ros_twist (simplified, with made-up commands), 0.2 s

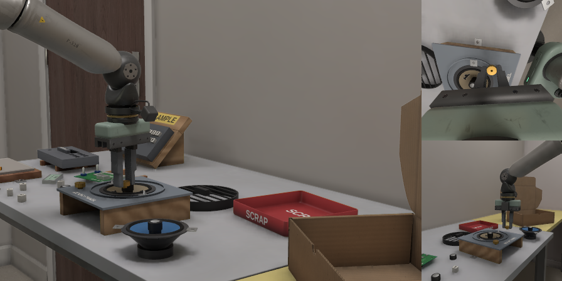R 386 -43 99, 0 0 -100, -98 -20 0, 21. Camera -320 -1269 408, 60 79 -16, 80 -60 0

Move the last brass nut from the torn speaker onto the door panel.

twist: {linear: {x: -0.099, y: -0.003, z: -0.047}, angular: {x: 0.00, y: 0.00, z: -0.66}}
gripper: {position: 0.000}
